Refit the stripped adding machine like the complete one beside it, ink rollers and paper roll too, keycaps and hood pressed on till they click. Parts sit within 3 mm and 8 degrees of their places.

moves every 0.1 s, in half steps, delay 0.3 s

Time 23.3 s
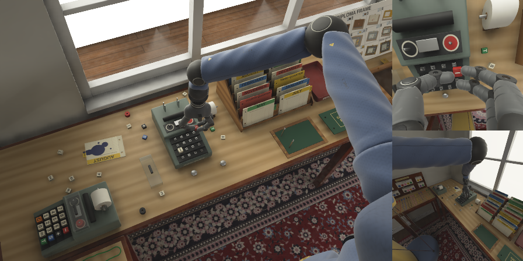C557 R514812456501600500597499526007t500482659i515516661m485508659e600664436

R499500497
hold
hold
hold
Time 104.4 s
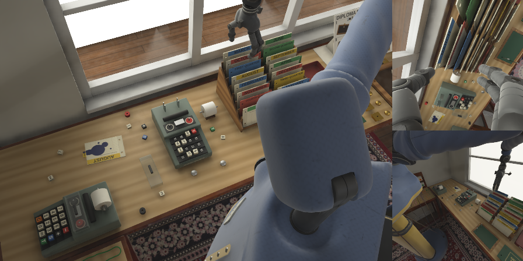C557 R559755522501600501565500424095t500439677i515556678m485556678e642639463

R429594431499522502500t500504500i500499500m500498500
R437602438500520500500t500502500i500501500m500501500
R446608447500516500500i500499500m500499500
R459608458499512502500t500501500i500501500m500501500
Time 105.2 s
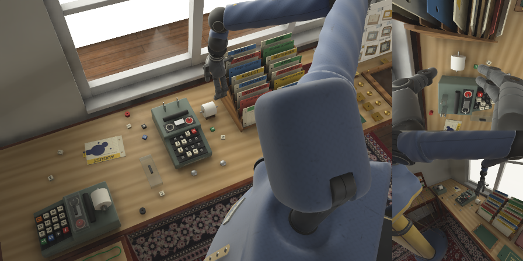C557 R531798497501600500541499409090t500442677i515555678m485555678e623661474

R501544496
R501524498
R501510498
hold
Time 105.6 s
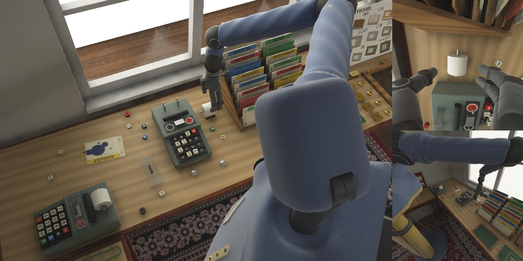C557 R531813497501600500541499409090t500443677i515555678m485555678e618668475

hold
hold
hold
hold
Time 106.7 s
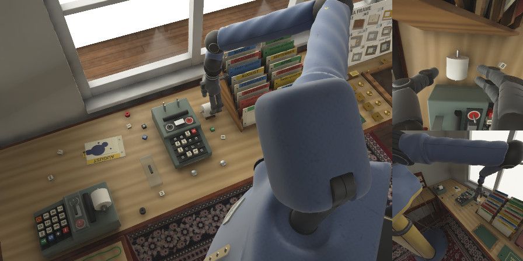C557 R531817497500600500541500409081t500447677i515550678m485551678e617670475

R501532498t500505500i500495500m500495500
R499526497t500505500i500495500m500495500
R501516496t500505500i500495500m500495500
R503510497t500505500i500495500m500495500
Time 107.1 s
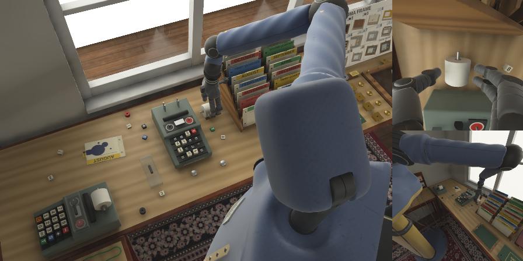C557 R531824497501600500541499409070t500453677i515545678m485546678e614674476

Rt500505500i500495500m500495500
Rt500502500i500499500m500499500
Rt500507498i500496499m500496499
Rt500511498i500492499m500492499
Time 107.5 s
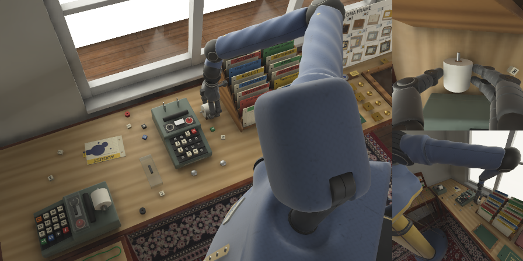C557 R531827497501600500541500409061t500457677i515541678m485541678e614675476

Rt500512497i500491498m500491498
Rt500512497i500490498m500490498
hold
Rt500512498i500490499
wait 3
R499484497
R499466497
R497438497
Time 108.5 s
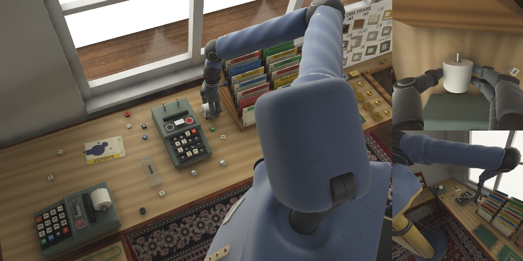C557 R531827497501600500541500409059t500459676i515540678m485540678e614675476

R489414494
R471394492
R453386490
R431394486500500500500
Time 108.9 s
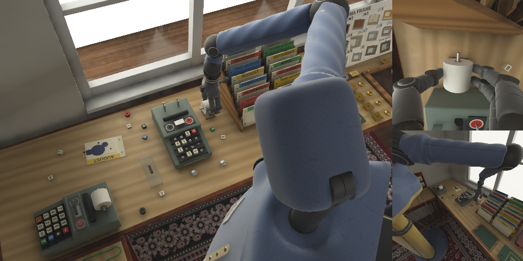C557 R529813497500600500541500409059t500459676i515540678m485540678e617670475

R415408483
R404434479e441526518
R399458480e423536520
R393478478
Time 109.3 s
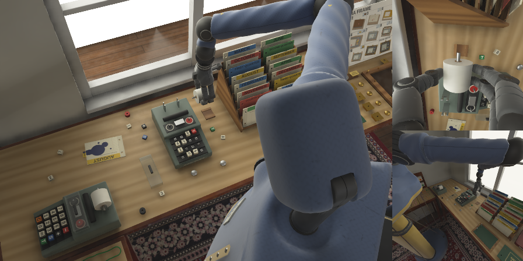C557 R516793494500600501541501409059t500459676i515540678m485540678e615668476

R402494478
R428512481
R444516485
R465514490
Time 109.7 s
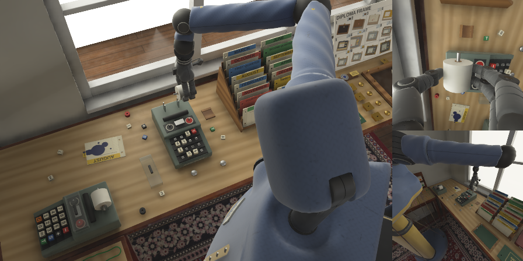C557 R496788491500600500540500409059t500459676i515540678m485540678e599676480

R481510493
hold
hold
hold
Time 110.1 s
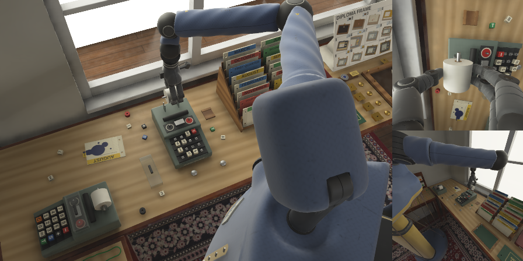C557 R487791489500600500540500409059t500459676i515540678m485540678e591681480

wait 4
R499504496
R498510495501500498500e491500501
R498518495e482500502
R497524497e482500502
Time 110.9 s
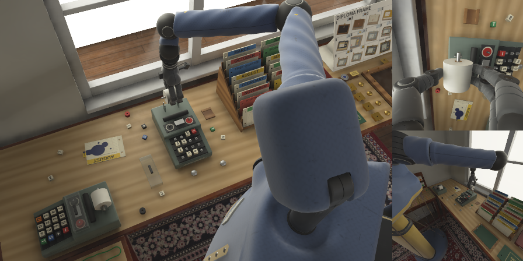C557 R487792489500600500541500409059t500459676i515540678m485540678e591682480

R499530496503500499500e489504500
R501530496
R501528496
R501526496
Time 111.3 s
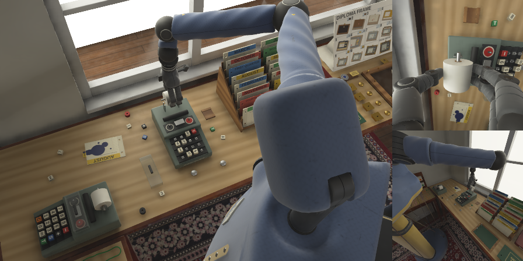C557 R486796489501600500540500409059t500459676i515540678m485540678e588682481

R501522498
R501518498
R501510496
R501504496
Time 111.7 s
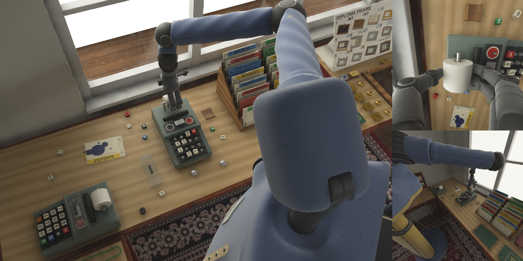C557 R486803488502600501540500409059t500459676i515540678m485540678e586684480

hold
hold
R501500496
hold
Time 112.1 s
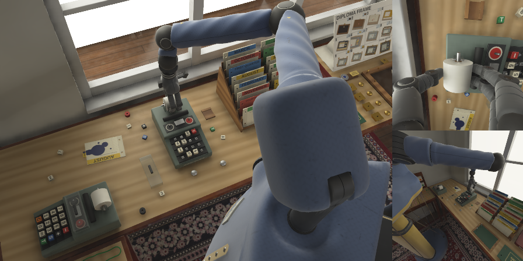C557 R486805489502600501540500409059t500459676i515540678m485540678e586685480

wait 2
R501498498
Rt500509498i500492498m500493499
Rt500503500i500497500m500498500
Rt500499500i500501500m500501500
Rt500498500i500502500m500502500
Rt500497500i500503500m500503500
Rt500496500i500504500m500504500
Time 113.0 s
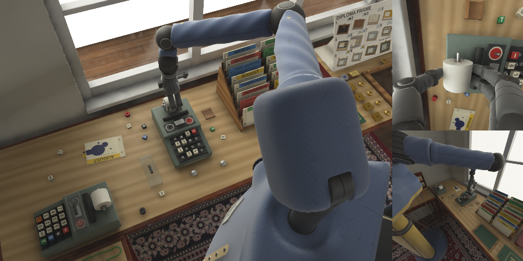C557 R486805488502600501540500409061t500457677i515540678m485541678e586685480

Rt500494500i500507500m500507500
Rt500495500
hold
hold
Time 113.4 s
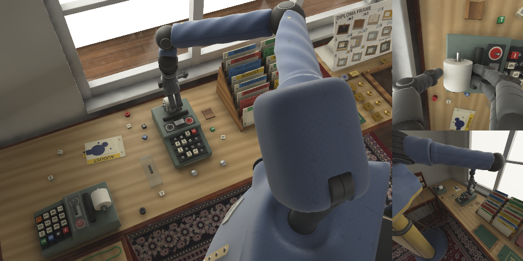C557 R486805488502600501540500409067t500454677i515544678m485544678e586685480

Rt500499500
R501492498
R501482498499500502500
R501470496
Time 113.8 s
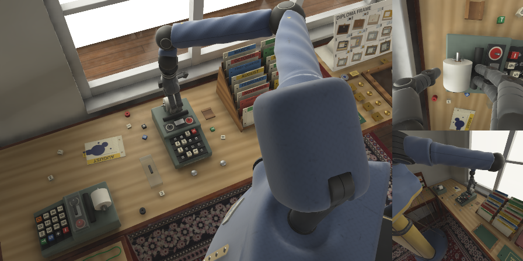C557 R486805489502600501540500409076t500450677i515548678m485549678e586685480

R501462496499500502500
R501462498
R501466498
R501476498
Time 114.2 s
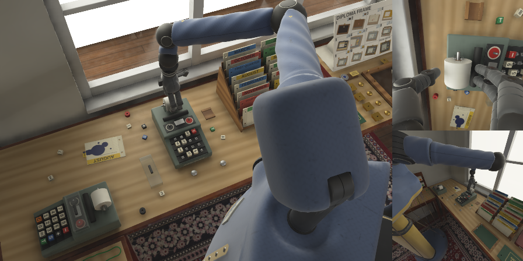C557 R486799488500600501541500409076t500450677i515549678m485549678e588683480

R501486498
R501494498
hold
hold
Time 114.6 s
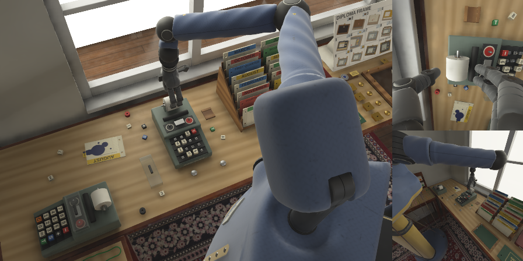C557 R486794489500600501540500409076t500450677i515549678m485549678e589681481

R501500496
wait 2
R499492497t500504500i500496500m500496500
R496484499500498500500t500512500i500488500m500488500
R485478499500490500500t500512500i500488500m500488500
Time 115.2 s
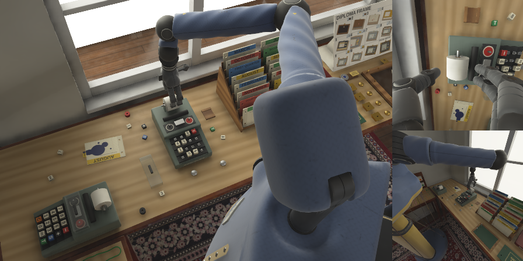C557 R486794488500600500540500409076t500450677i515548678m485549678e589681481

R471478498500482500500t500512500i500488500m500488500e473492505
R448482499500472500500t500512500i500488500m500488500e451488508
R427488502500462500500t500512500i500488500m500488500
R406500503500450500500t500503499i500498499m500498499
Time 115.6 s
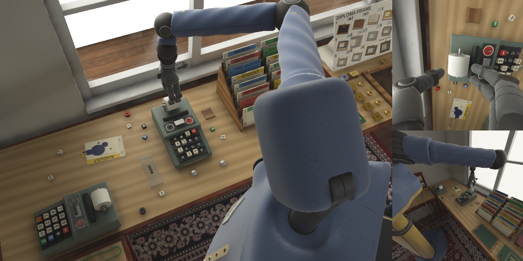C557 R482789489500600500549500413049t500464677i515535678m485535678e587680481

R388514505500438500500t500506499i500495499m500496499
R375532505502430501500t500501500i500499500m500499500
R372550504502428501500t500504500i500496500m500496500
R381570501502434501500t500505498i500495499m500495499e371516481
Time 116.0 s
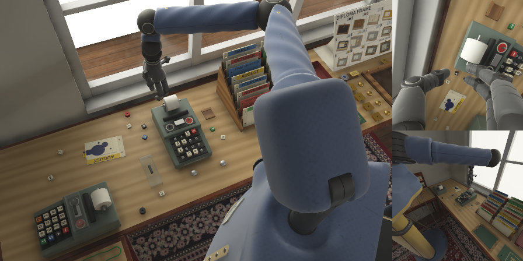C557 R464790490500600499575499434034t500472676i515528678m485528677e568683482

R398580503502444501500t500501500i500499500m500500501e379510477
R427586504503458503500t500502500i500498500m500499500e407522476
R455590501503472503500t500497502i500501501m500501501
R479584499503486503500t500498501
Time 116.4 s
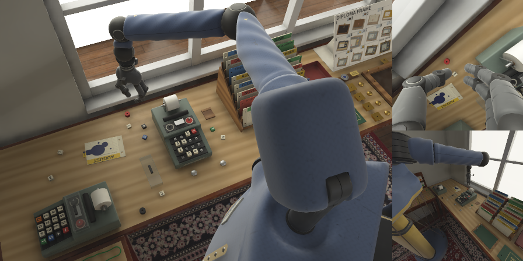C557 R439803492501600499597499476025t500476675i515523677m485524677e540687478

R494576498
R501558498m500499500
R503538499502500501500
R501520496
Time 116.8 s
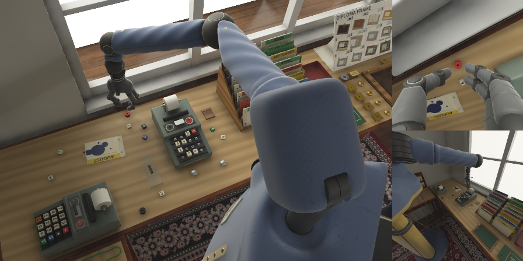C557 R432821492500600499599500489028t500474677i515524678m485525678e530695473

R499508496
hold
hold
hold
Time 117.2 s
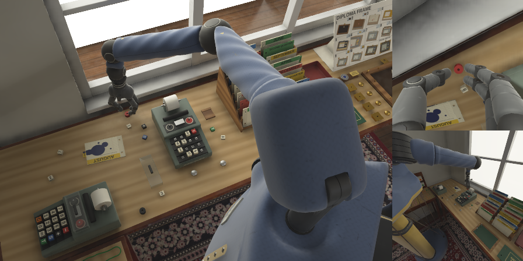C557 R432826492500600500599500489028t500474677i515524678m485524678e529698472

hold
hold
R503504497
R503510497
R503518497
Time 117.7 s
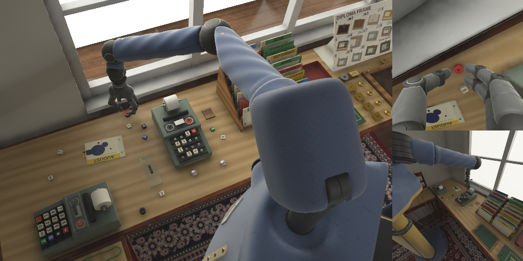C557 R432826492500600500599500489028t500474677i515524678m485524678e529698472

R504522495
R504522495
R503520497
R501514498
